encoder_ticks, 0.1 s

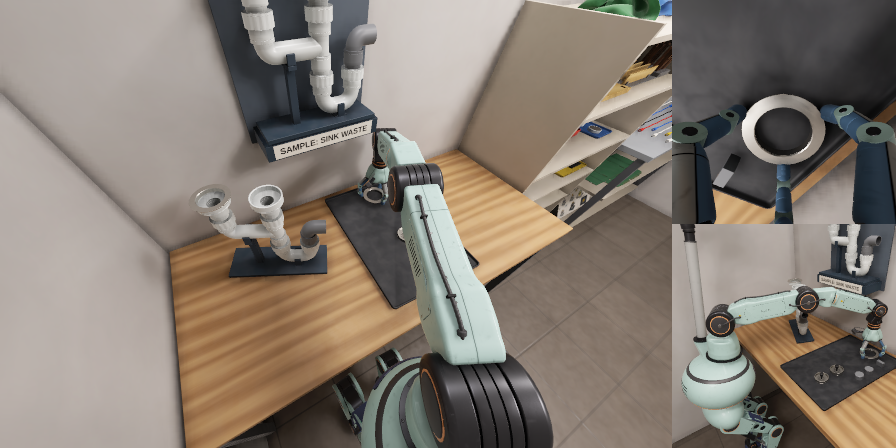R joints 26 69 34 4 70 -30, 606 -308 20, 0 0 -100, 100 4 0, 91, tips 0 -54 147, 47 26 147, -46 26 147. Torso joints 246. Base. Camera 42 174 708, 56 -30 -78, -47 -88 0
2343,2828,2431,2098,2843,1712,91,0,-54,147,47,26,147,-46,26,147,246,0,0,2048

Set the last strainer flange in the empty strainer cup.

2347,2788,2509,2112,2783,1700,76,0,-52,147,44,25,147,-42,25,147,246,0,0,2048
